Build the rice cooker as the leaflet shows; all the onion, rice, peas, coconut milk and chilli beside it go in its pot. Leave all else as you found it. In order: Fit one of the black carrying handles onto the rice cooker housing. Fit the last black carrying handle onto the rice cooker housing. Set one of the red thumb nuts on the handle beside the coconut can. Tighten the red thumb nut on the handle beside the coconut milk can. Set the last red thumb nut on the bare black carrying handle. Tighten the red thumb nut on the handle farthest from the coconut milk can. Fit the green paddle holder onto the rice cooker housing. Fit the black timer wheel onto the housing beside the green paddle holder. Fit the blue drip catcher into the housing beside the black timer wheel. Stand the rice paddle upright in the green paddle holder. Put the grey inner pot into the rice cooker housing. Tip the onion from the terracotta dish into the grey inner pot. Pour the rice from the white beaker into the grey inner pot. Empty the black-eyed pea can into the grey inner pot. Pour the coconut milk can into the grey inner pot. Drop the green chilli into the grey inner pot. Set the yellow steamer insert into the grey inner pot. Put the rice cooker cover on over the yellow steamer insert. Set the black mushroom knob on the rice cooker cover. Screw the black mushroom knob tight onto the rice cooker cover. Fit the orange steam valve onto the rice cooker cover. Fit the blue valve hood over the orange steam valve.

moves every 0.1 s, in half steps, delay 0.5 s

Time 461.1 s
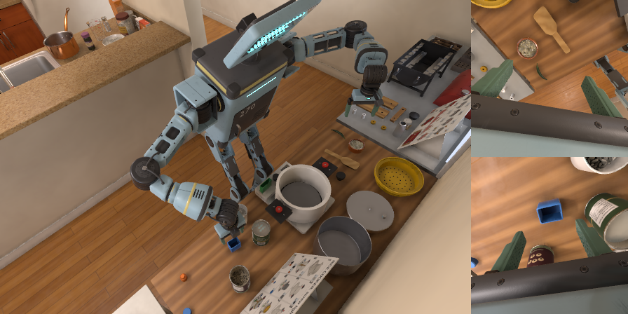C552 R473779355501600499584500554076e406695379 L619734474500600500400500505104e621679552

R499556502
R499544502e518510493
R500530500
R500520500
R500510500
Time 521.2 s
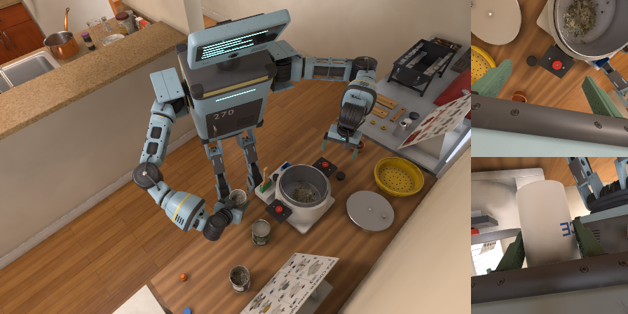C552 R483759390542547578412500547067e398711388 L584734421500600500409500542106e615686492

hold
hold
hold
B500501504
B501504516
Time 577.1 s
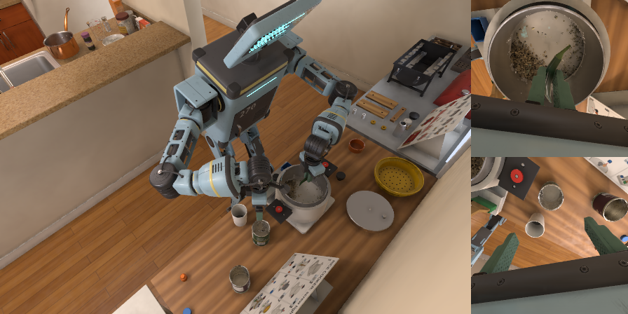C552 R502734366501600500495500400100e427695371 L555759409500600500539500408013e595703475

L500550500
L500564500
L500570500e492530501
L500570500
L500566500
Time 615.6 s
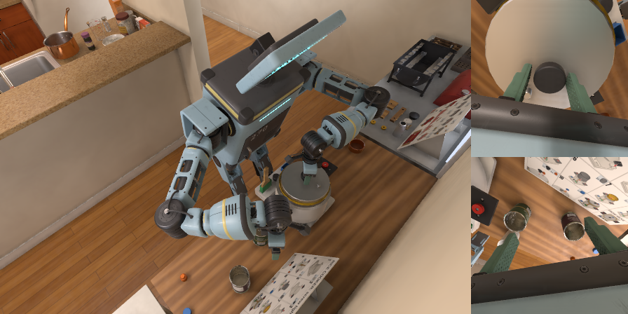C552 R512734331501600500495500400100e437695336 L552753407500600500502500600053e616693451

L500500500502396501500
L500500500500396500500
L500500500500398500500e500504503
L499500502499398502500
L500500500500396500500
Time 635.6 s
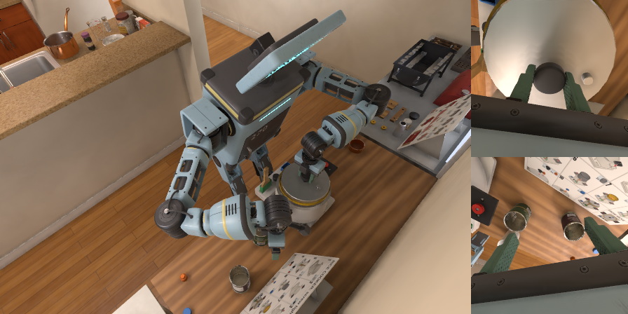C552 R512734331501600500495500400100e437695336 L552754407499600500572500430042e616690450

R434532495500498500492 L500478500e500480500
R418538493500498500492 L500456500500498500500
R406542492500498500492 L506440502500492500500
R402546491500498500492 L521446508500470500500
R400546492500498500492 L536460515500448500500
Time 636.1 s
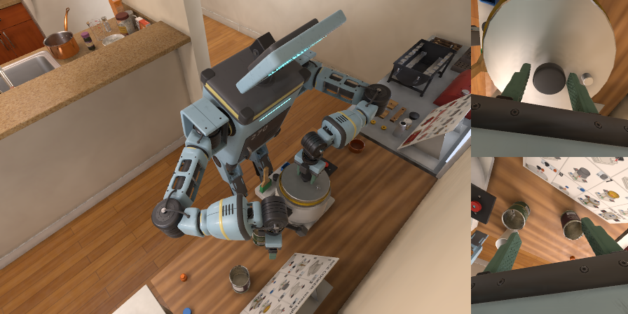C552 R507736330501600500495500400088e432695338 L552754407499600500572500430056e616689451

R403546492500498500492 L550474520500432500500
R403548492500496500492 L556482522500424500500e530482553
R403552492502496501492 L557486523502420501500e529484555
R406552492500498500494 L556486522502420501500e528486556
R406556492500498500500 L557488523500418500500
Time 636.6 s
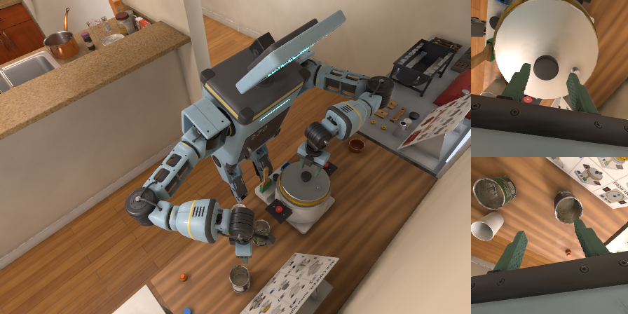C552 R482748328501600499497499400068e408693350 L556741409499600499585500447056e619682455

R409556491 L557486523501420498500
R410560492499498502500e472484537 L557492523502420501500
R409560491499498502500 L557492523500420500500
R409560491500498500500 L557490523501418498500
R410560492 L557492523501418498500e513492552
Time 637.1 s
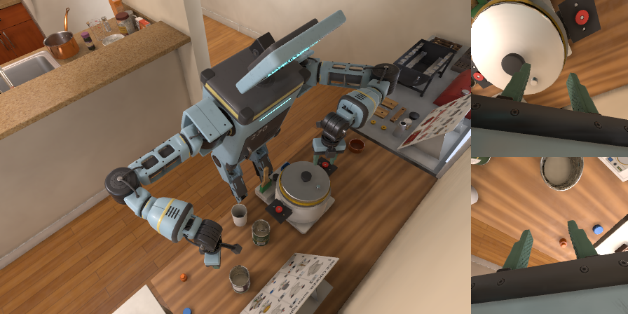C552 R459760326501600499500499400054e395686362 L570738414499600499599501511056e625679467

R420552492500498500500 L557494523500420500500e510492553
R431544495 L556494525500420500500e509496554
R452530497499498502500 L557492523500420500500e506496552
R470520497 L557496523502420501500e504498548
R487510498 L557498523502420501500
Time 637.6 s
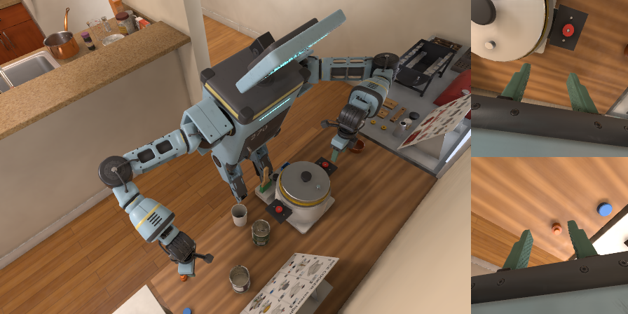C552 R432778324500600499503499400054e388681372 L587735421500600500559501581056e631677485

L556498522500420500500
L557498523501420498500
L557500523501420498500
L556500522500420500500e498500539
L556502522500420500500e498500536
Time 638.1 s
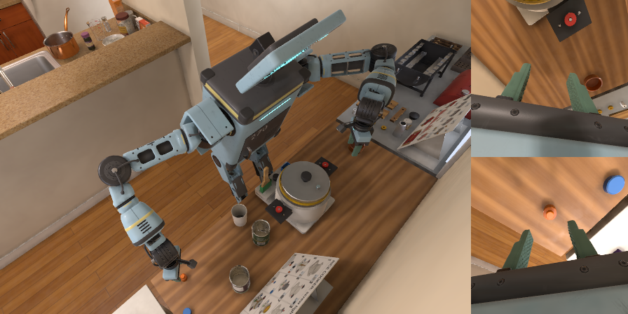C552 R420785323499600499504499400054e387681372 L602733427499600500488500599056e633677499

L557502523500420500500e497504533
L556504522500422500500e497504530
L550502520500430500500e496502525
L542502517500442500500e497502520
L530504513501458498500
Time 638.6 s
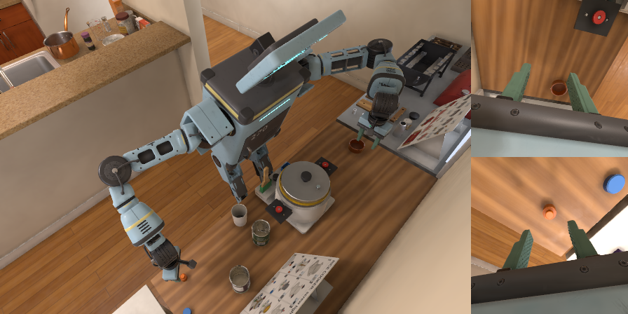C552 R420785323499600499504499400054e387681372 L617733433500600500428500569056e633678508

L517502508501474498500
L508500503500488500500
hold
hold
hold
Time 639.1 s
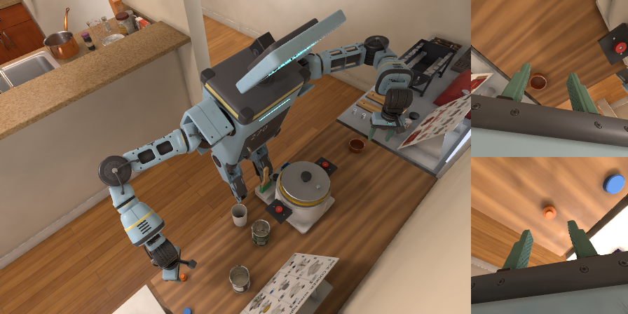C552 R420785323499600499504499400054e387681372 L630734439500600500400500510056e632679516

hold
hold
hold
hold
hold
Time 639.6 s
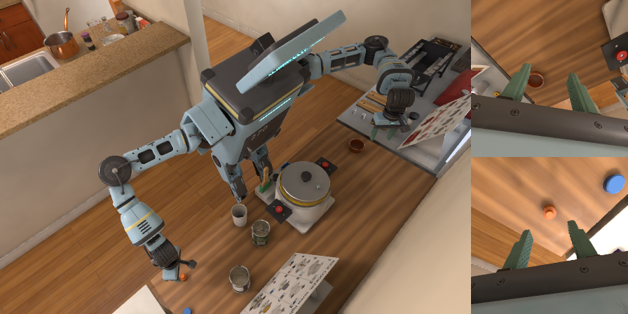C552 R420785323499600499504499400054e387681372 L631734439500600500400500504056e632679517

hold
R500508500
R500518500
R502534501
R503550500
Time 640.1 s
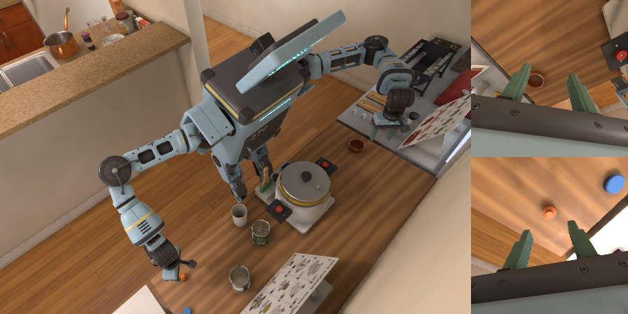C552 R420785323499600499504499400054e387681372 L631734439500600500400500504056e632679517

R501562498
R500562500
R500554500
R500542500
R500530500
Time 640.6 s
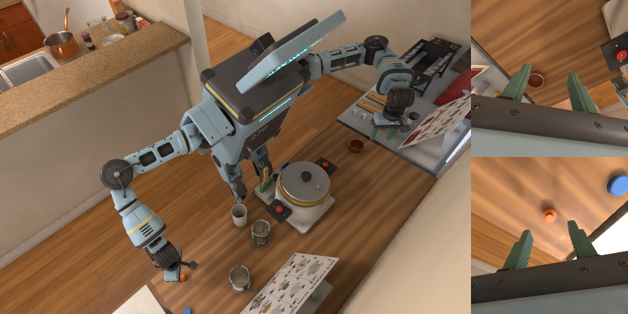C552 R420792323499600499504499400054e389684369 L631734439500600500400500504056e632679517

R500520500
R500510500
hold
hold
R500500500501500498460
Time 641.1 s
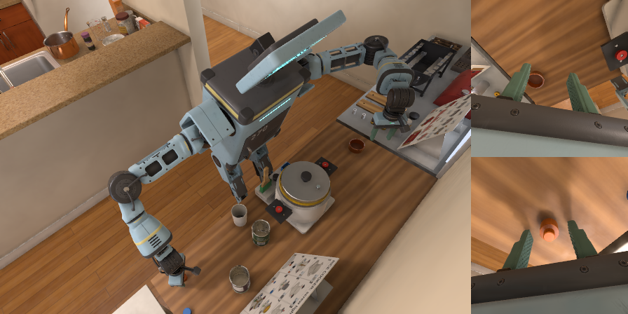C552 R420805323499600499504499400054e394689363 L631734439500600500400500504056e632679517

R500500500501500498460
R500500500500500500460
R500500500500500500466
hold
hold
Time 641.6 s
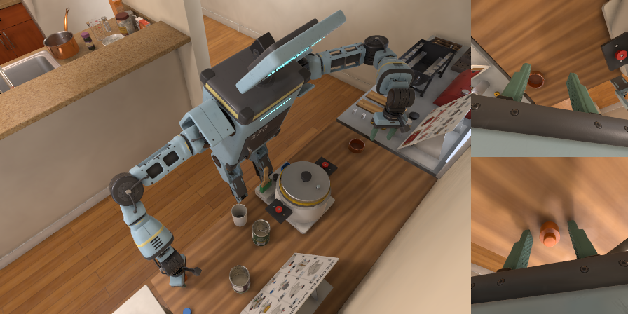C552 R420807323500600499504499400048e395690362 L631734439500600500400500504056e632679517

hold
hold
hold
R500488500
R502476501
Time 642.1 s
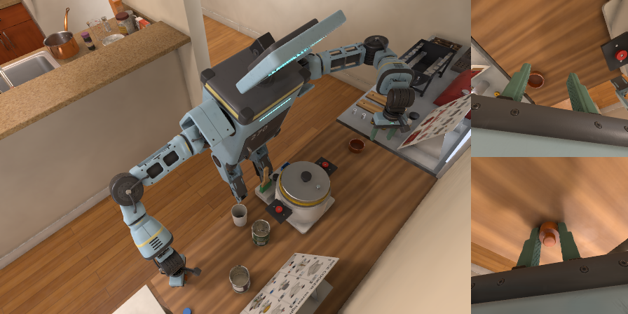C552 R420807323500600499504499400027e395691362 L631734439500600500400500504056e632679517

R508456503
R517444508
R542442521500498500500
R566448535
R580454540e493496510
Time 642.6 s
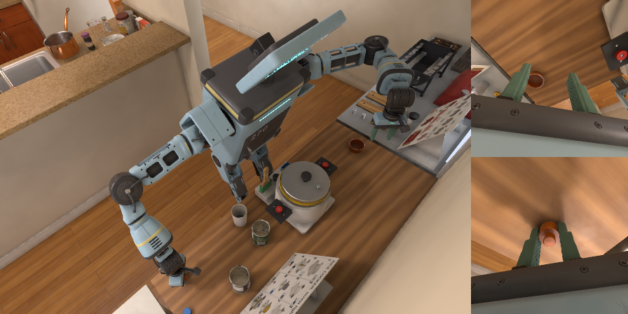C552 R420804323500600499504499400027e394689363 L631734439500600500400500504056e632679517

R586456542e499504502
R587458544500498500500e505506494
R585458544e510510487
R585458544
R586458545
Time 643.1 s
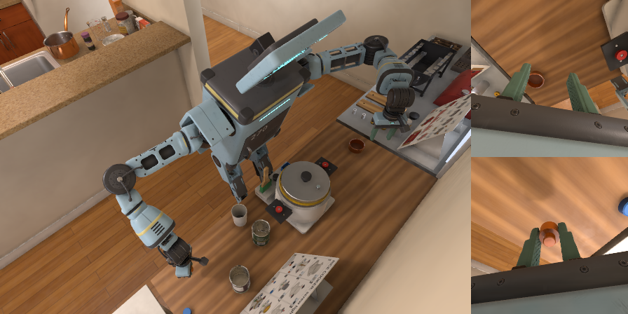C552 R431791328500600499505499400027e391684367 L631734439500600500400500504056e632679517

R585460544500498500500
R586458542
R587456544501498498500
R586456545
R586458545
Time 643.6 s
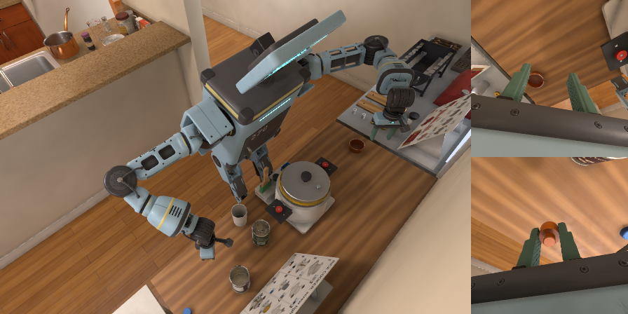C552 R457779342500600499505499400027e393687364 L631734439500600500400500504056e632679517

R587460544500498500500
R587460544e588528444
R586462545
R586464545
R588466546502498501500
